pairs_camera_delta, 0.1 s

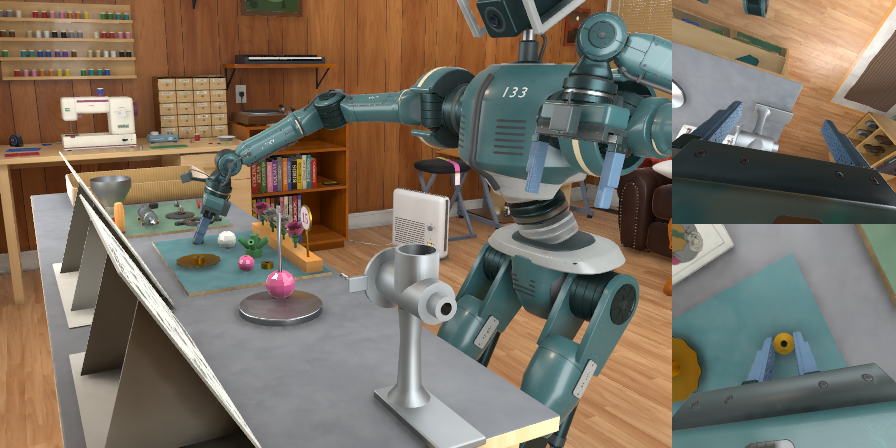R -354 34 1663, -39 91 17, -19 -26 95, 26. L 319 -45 896, -17 97 14, 51 21 -83, 110. Base. Camera 467, 0 -97 -25

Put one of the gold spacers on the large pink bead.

R: position x=+1 y=-14 z=-5 rotation rx=+0.0 ry=-1.0 rz=-0.2 grip=-26 | base forward=+0 left=+0 turn_left=+0.0
